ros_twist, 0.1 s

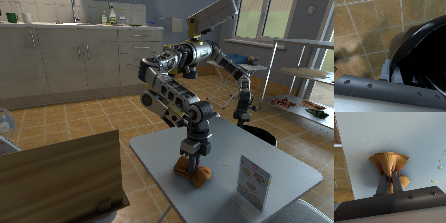R 350 -632 557, 1 -1 -100, 20 98 -1, 12. L 397 -28 429, 7 -10 -99, 57 -81 12, 6. Base. Camera 531 -1155 1012, -44 79 -41, 86 51 4

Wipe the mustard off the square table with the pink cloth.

right_twist: {linear: {x: 0.040, y: -0.050, z: 0.005}, angular: {x: 0.00, y: 0.00, z: 0.00}}
right_gripper: {position: 0.007}
left_twist: {linear: {x: 0.000, y: 0.000, z: 0.000}, angular: {x: 0.00, y: 0.00, z: 0.00}}
left_gripper: {position: 0.000}
cmd_vel: {linear: {x: 0.000, y: 0.000}, angular: {z: 0.00}}
